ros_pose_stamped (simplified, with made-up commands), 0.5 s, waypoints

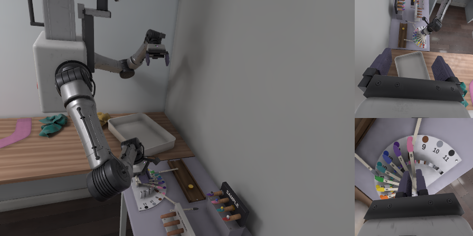R 318 -311 864, 37 -25 -89, -54 -84 1, 14. L 453 84 1306, -4 -80 -60, -100 8 -4, 94. Base. Camera 49 -1103 1614, 39 81 -45, 92 -36 14
right_pose: {position: {x: 0.3183, y: -0.3114, z: 0.8645}, orientation: {x: 0.933, y: -0.275, z: 0.221, w: 0.070}}
right_gripper: {position: 0.0139}
left_pose: {position: {x: 0.4530, y: 0.0836, z: 1.3060}, orientation: {x: 0.602, y: -0.662, z: 0.316, w: 0.315}}
left_gripper: {position: 0.0940}
base: {forward: 0.0000, left: 0.0000, turn_left: 0.000}

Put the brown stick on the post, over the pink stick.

right_pose: {position: {x: 0.3462, y: -0.3391, z: 0.8925}, orientation: {x: 0.979, y: 0.125, z: 0.122, w: 0.107}}
right_gripper: {position: 0.0179}
left_pose: {position: {x: 0.4532, y: 0.0834, z: 1.3061}, orientation: {x: 0.602, y: -0.662, z: 0.316, w: 0.315}}
